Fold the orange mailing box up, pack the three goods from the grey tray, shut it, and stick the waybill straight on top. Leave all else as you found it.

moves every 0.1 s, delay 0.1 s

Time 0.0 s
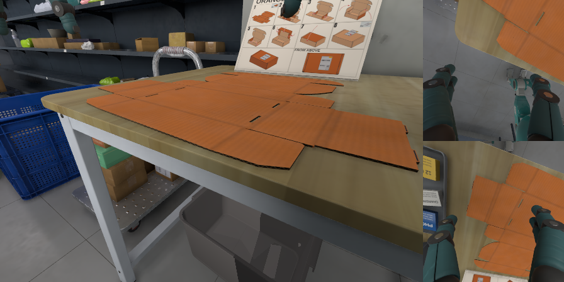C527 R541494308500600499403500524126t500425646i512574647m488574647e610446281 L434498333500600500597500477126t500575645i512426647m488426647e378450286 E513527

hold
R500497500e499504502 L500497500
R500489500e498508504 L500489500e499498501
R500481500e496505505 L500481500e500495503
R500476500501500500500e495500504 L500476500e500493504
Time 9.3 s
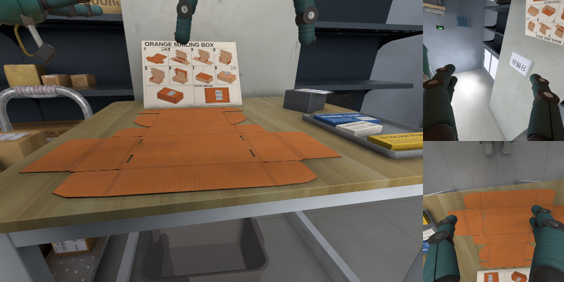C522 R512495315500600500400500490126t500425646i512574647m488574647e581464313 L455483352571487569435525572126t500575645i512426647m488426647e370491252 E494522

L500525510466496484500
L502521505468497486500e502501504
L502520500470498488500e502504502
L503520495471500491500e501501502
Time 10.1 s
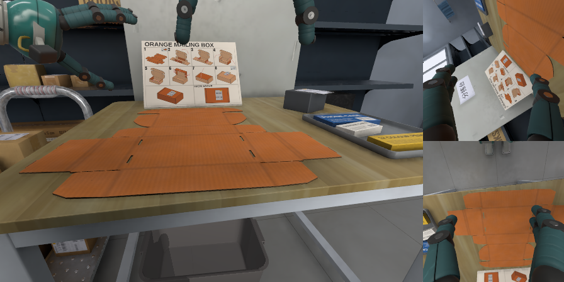C522 R512495315500600500400500490126t500425646i512574647m488574647e581464313 L455504351568530566448584515126t500575645i512426647m488426647e371491253 E494522

L498521476481508502500e497498495
L498518473483510502500
L499516471485511501500
L499512471486512501500
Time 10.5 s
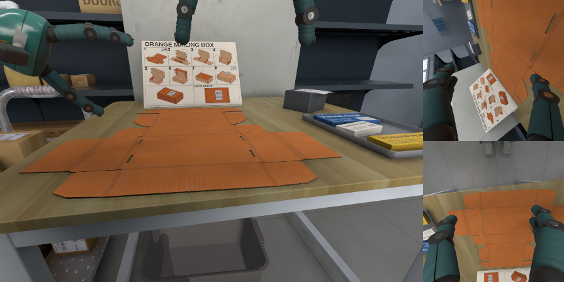C522 R512495315500600500400500490126t500425646i512574647m488574647e581464313 L454512340575548547447585498126t500575645i512426647m488426647e369490251 E494522

L499508472488512500500
L498504473491512499500
L498503475492511499500e498498496
L499501478494510499500e498497497
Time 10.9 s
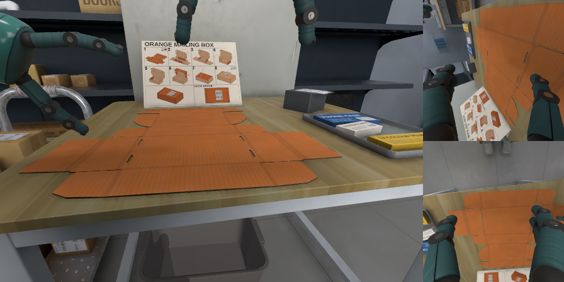C522 R512495315500600500400500490126t500425646i512574647m488574647e581464313 L454515328580553527447584494126t500575645i512426647m488426647e369490249 E494522

L499499482495509498500e499498498
L499499485496507498500
L499498489497505498500
L500499493498504499500
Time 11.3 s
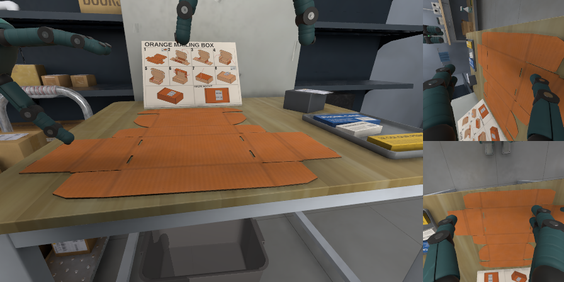C522 R512495315500600500400500490126t500425646i512574647m488574647e581464313 L453515319585552512448585494126t500575645i512426647m488426647e368489247 E494522

L500499497
hold
hold
hold
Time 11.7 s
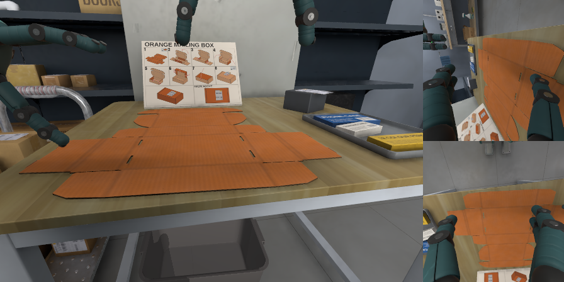C522 R512495315500600499400500490126t500425646i512574647m488574647e581464313 L453515318585552509449586495126t500575645i512426647m488426647e368490248 E494522

R501516516e507497498 L502518501
R502532531e512492496 L503535501
R504539539e512494496 L502537501
R504538539e504503499 L501528500
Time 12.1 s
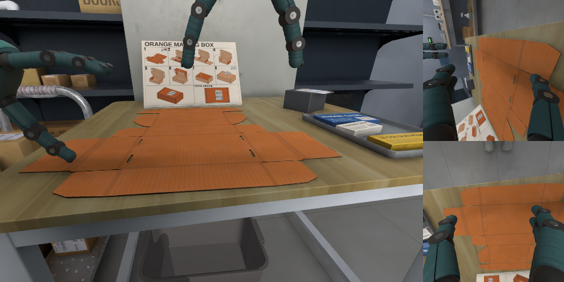C522 R513506325500600499400500490126t500425646i512574647m488574647e585462312 L454525318585551509449586495126t500575645i512426647m488426647e370495247 E494522

R504540538e499514501 L500516500
R503540537e496518502
R503540536501499500500 Lt500503499
R503542532
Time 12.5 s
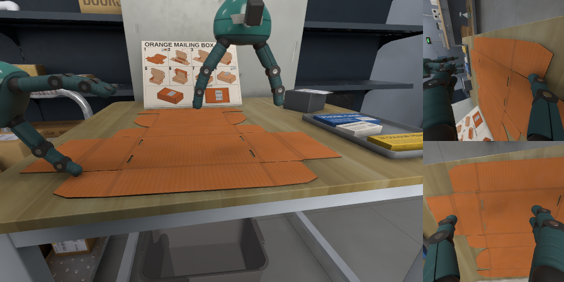C522 R514521339500600499400500490126t500425646i512574647m488574647e584467313 L454528318585552509449586495126t500572647i512426647m488426647e370497247 E494522

R501544522 Lt500505498
R500546510 Lt500506498
R500541503 Lt500506497
R500531501 Lt500507497
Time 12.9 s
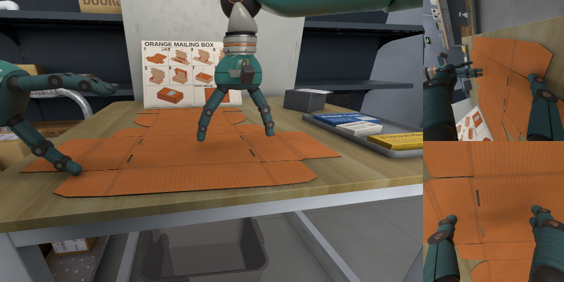C522 R515540347500600499401500489126t500425646i512574647m488574647e581476313 L454528318585552509448586495126t500572647i512426647m488426647e370497247 E494522

R500516500
R500508499 Lt500507497
Lt500507497
Lt500508497
hold
Rt500502501 Lt500508496
L498503499t500509496
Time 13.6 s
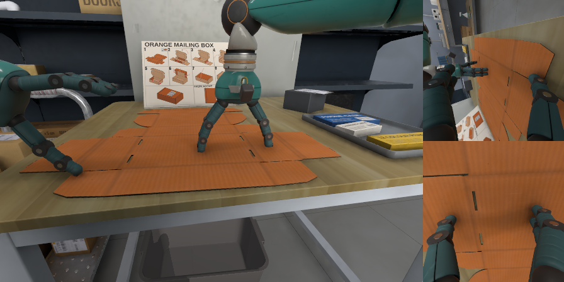C522 R515544347499600500401499489126t500424645i512574647m488574647e581480313 L454528318585552509449586495126t500573647i512426647m488426647e370497248 E494522

R500509499 L490503496
R500511499 L484503493t500509496
L493503495t500510495
Rt500503501 L508503500t500509496
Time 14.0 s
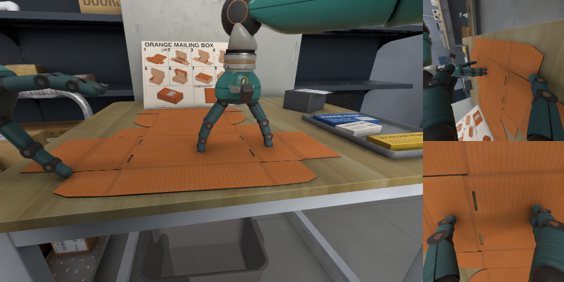C522 R515544348499600501401499489126t500424645i512574647m488574647e581480313 L451528316585551509449586495126t500575646i512426647m488426647e369496245 E494522

Rm500501500 L512502502t500505497
L509503501t500502499
L506503501t500499500
Rt500504502 Lt500498501
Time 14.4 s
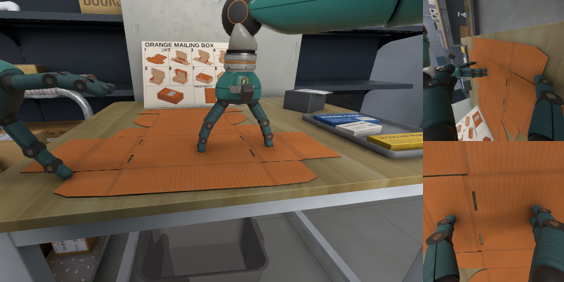C522 R515544348499600501401499489126t500424645i512574646m488574647e581480313 L454528317584553509447585495126t500581642i512426647m488426647e369496246 E494522

L504501500t500496502
L504500500500500497500t500495502
L503496501t500494503
Rt500505502 L503492501t500493504
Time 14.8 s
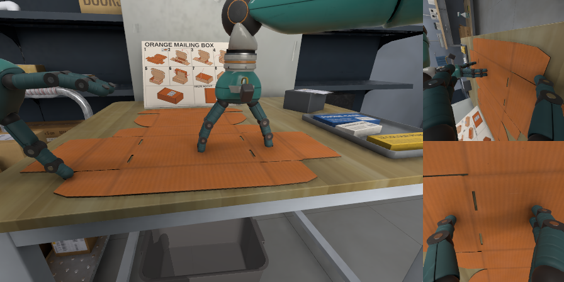C522 R515544347499600501401499489126t500424645i512574646m488574647e581480313 L454527317584553509447585495126t500582642i512426647m488426647e369495246 E494522

L506486501t500491504e499493502
L509482501t500489505
Rm500501499 L513480501t500487505
L517480502t500485506
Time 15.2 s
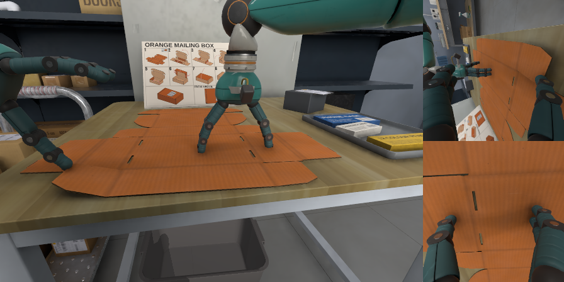C522 R515544347499600501401499489126t500424645i512574646m488574647e581480313 L456521317584554509447584495126t500583642i512426647m488426647e369492248 E494522

L522483502t500483507
Rt500506503 L526487503t500481508
Rm500501500 L530491503t500479508
L532496503t500477509
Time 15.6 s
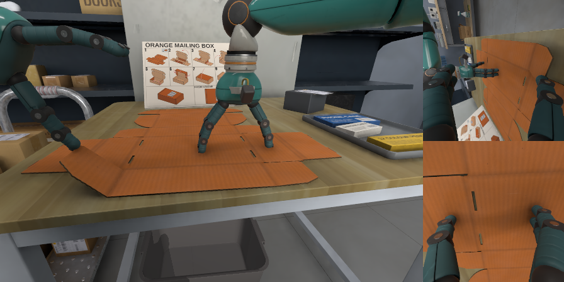C522 R515544348499600501401499489126t500424645i512574646m488574646e582480313 L461514318582556510444583494126t500584641i512426647m488426647e370489252 E494522

L533503503500501491500t500476509
L531509503500501488500t500483505
R500511499t500507502 L523508502501501487500t500500501
Ri500500501 L517506502502500488500t500506499
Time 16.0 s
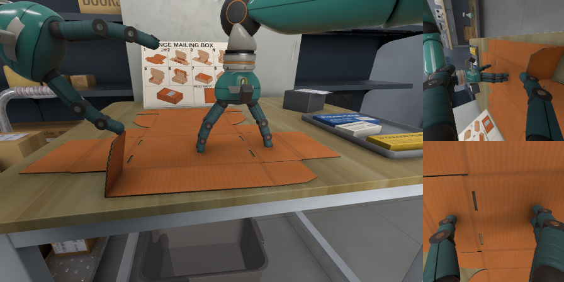C522 R515544347500600500401500489126t500425646i512575646m488575646e581480313 L474514318587548509452588495114t500557651i512426647m488426647e374496258 E494522

Rm500499501 L513508503501500488500t500510497e507524496
Ri500499501 L510511503501500488500t500512496e507525493
Rm500498501 L508515502501500488500t500514495
L506518502501500490500t500516495
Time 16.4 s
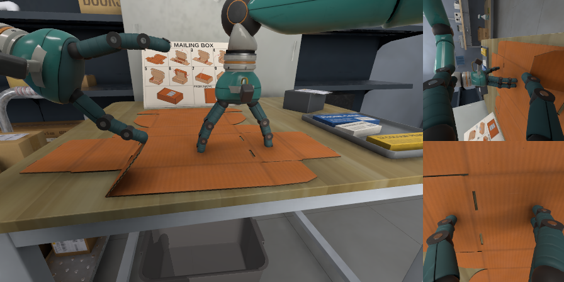C522 R515544348499600500401499489126t500425645i512575647m488575646e581480313 L479517319594532510468595497123t500566649i512426647m488426647e378506256 E494522

Rm500497501 L505519502501500492500t500513495
L503515502500500494500t500509496
Rt500507503i500498501 L497497500500500498500
Ri500498500 L489477500500500504500
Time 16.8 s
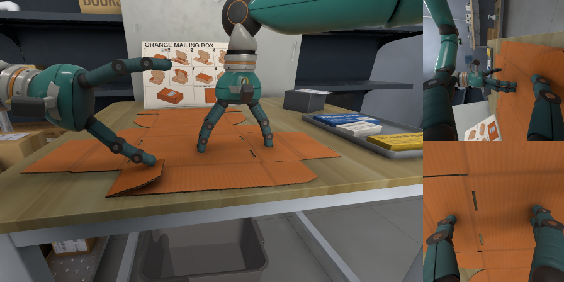C522 R515544348499600500401499489126t500424645i512575647m488575646e581480313 L480521319597524510476597498126t500578644i512426647m488426647e381514253 E494522

L481470499499500508500e481465503
Rm500497501 L475474499499500509500t500499501e480462500
Rt500508503 L466481504498500511500t500496502
L460488512498499512500
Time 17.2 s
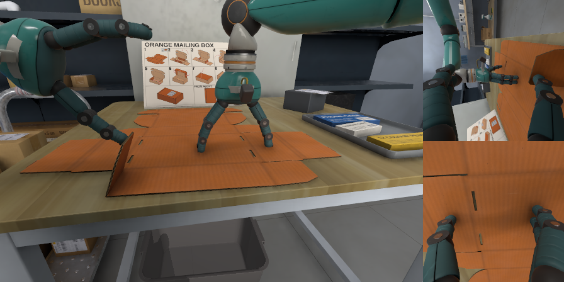C522 R515544348499600500401499489126t500424645i512574646m488575646e581480313 L471511318593535510465594497126t500579644i512426647m488426647e375502253 E494522

Ri500498501 L466497526499497508500
Rt500509503 L477507537499495504500t500498501
L485513545499494503500
L487515548499493503500e515503525
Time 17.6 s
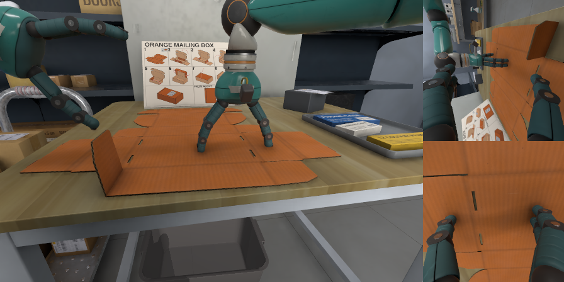C522 R515544348499600501401499489126t500424645i512575646m488575646e581480313 L457512333588546515455589492126t500575645i512426647m488426647e375496258 E494522

Rt500509504i500497502 L488515549499493503500e516501526
Rm500496502 L487515549500493503500e518502526
L487515549500493502500e520502526
L487514548499493502500
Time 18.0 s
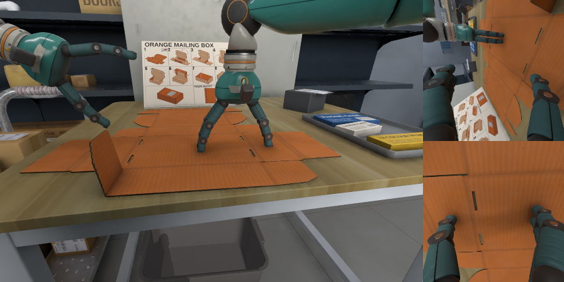C522 R515544348499600501401499489126t500424646i512575647m488575646e581480313 L453517351585548522453588488126t500575646i512426647m488426647e380497267 E494522

Rm500496501 L488516546499493503500
Rt500509503 L490518541500493503500
Rm500496501 L494523525
L497525511500498501500
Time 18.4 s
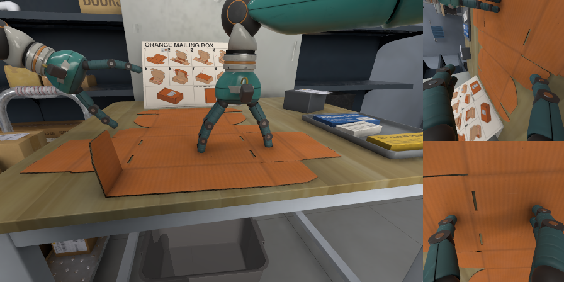C522 R515544348499600500401499489126t500425645i512575647m488574646e581480313 L448525370581551529452586483126t500575646i512426647m488426647e392498279 E494522

Ri500497501 L498517503
L499506501
Rm500496502 Lt500503499
Rt500510503
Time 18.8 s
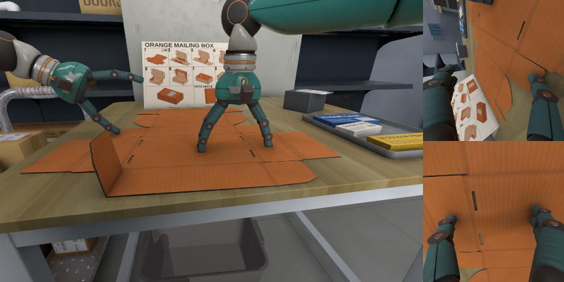C522 R515544348499600501401499489126t500424645i512574646m488574646e581480313 L448529370580551530451586483126t500572647i512426647m488426647e393499280 E494522

Ri500496501m500495502 Lt500505498
hold
Ri500496502 L499504501t500506497
Rt500510504 L493503501t500507497
L489502502500499499500
L497502502t500508497
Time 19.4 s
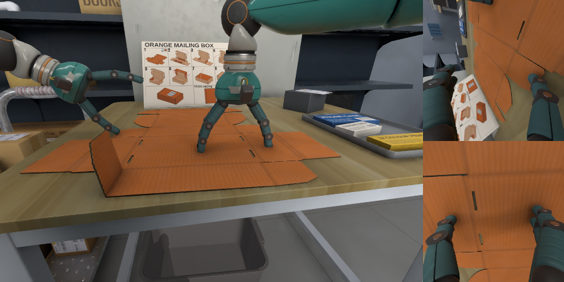C522 R515544348499600501401499489126t500424645i512575646m488574646e581480313 L447529370580552530451586483126t500572646i512426647m488426647e393499280 E494522

Rt500510504 L509502502
Ri500496502 L512503502t500507497
Rm500495502 L509504501
Rt500511504 L506504500t500503498
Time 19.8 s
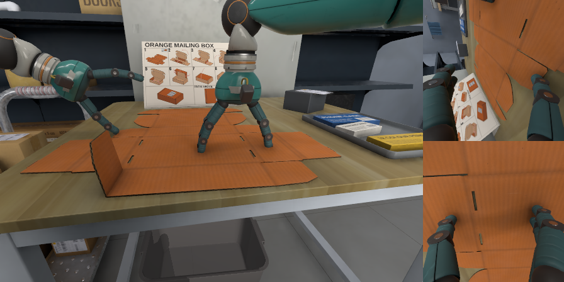C522 R515544348499600501401499489126t500424645i512574647m488574646e581480313 L448528371580552531451586482126t500578644i512426647m488426647e393499280 E494522

L504504500
Ri500495501 L503503500t500501500
L502501500t500500501
L502497500t500499501
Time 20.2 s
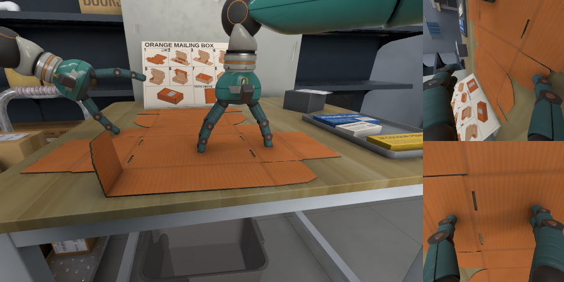C522 R515544348499600501401499489126t500425645i512574647m488574647e581480313 L449528371580552531451585482126t500579644i512426647m488426647e393499280 E494522

L501493501t500498500
L503487501t500497501
L507483502e497490502
L510482502
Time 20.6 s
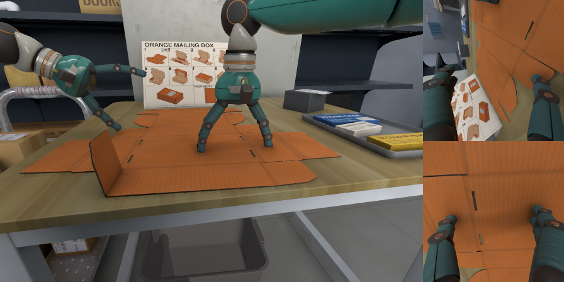C522 R515544348499600501401500489126t500424645i512574646m488574646e581480313 L450524371580551530452586482126t500576645i512426647m488426647e393497281 E494522

Ri500495502 L513483502t500499500
L517484503
L520487503
L522491503
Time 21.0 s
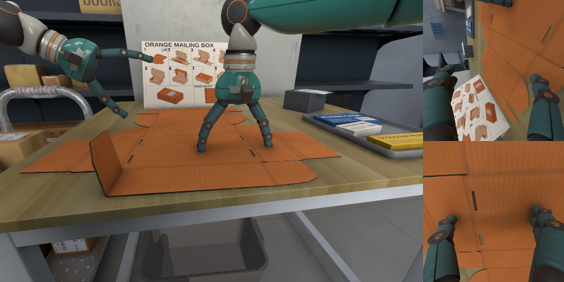C522 R515544348499600501401499489126t500424645i512574646m488574646e581480313 L455517372580551531452586482126t500575645i512426647m488426647e393494282 E494522

L522494504
Rt500512504i500495503 L521497504500500498500
L520500503501500496500
L518503502502500494500
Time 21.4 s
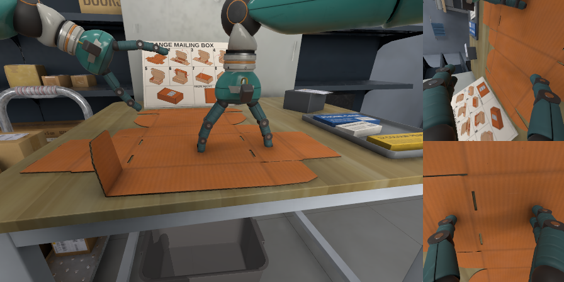C522 R515544348499600501401500489126t500425646i512574646m488574646e581480313 L466513373581550531453587482126t500575645i512426647m488426647e397494285 E494522

Ri500494502m500494502 L515506501503500492500
Rt500511503 L513509501504500490500
L510512501504500489500
L509515500503500490500
